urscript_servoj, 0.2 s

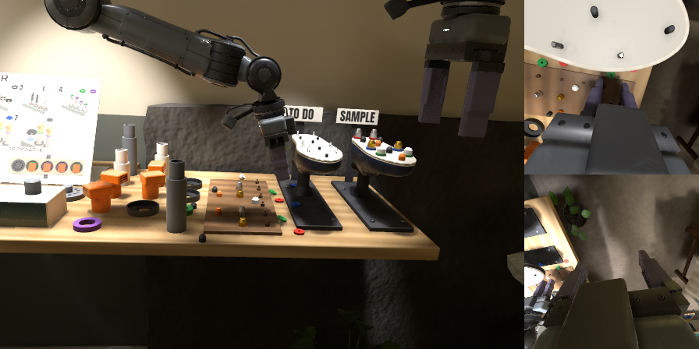R joints 20 -6 -16 82 0 -103 17, 525 -101 285, 0 0 -100, 0 -100 0, 94. L joints -19 -1 -2 97 5 -63 -3, 363 233 115, 26 0 -96, 0 -100 0, 32. Torso joints 710. Base. Camera 239 -600 345, 10 96 -27, 99 -8 6
servoj([0.3413, -0.1004, -0.2719, 1.4358, -0.0068, -1.7910, 0.2960]) # right
rq_move(0) # right
servoj([-0.3249, -0.0194, -0.0362, 1.6861, 0.0870, -1.0927, -0.0554]) # left
rq_move(169) # left
set_torso([0.710])
set_base([0.000, 0.000, 0.0000])

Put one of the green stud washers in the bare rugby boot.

servoj([0.3424, -0.1009, -0.2714, 1.4344, -0.0068, -1.7903, 0.2956]) # right
servoj([-0.3091, -0.0278, -0.0249, 1.5458, 0.0678, -0.8998, -0.0477]) # left
